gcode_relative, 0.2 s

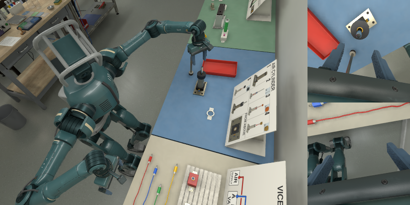R 304 -373 1045, 0 0 -100, 0 -100 0, 110. L 543 348 1088, 8 0 -100, -79 -61 -7, 57. Base. Camera 630 -493 1844, -28 53 -80, 95 29 -14

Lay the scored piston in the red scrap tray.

T2 G91 G1 X-35.1 Y27.8 Z3.6 A-0.9 B-7.5 C8.2 S37.5
